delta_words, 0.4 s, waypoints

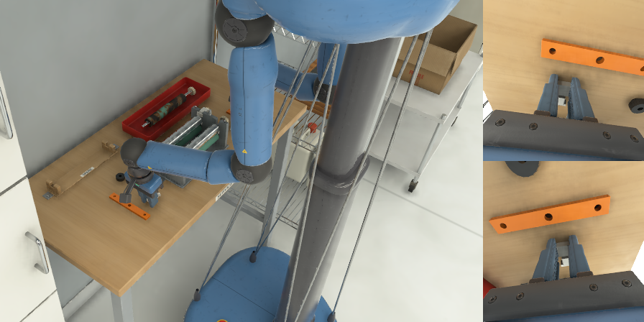R 95 1155 1427, -12 98 -18, 83 0 -55, 19. L -163 1156 1052, 12 98 18, -83 0 55, 19. Base. Camera 1992, 6 68 73, 100 -9 0

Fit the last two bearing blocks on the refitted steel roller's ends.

R up 7 tipaway 0 close 10 L up 8 tipaway 0 close 10 B500500500
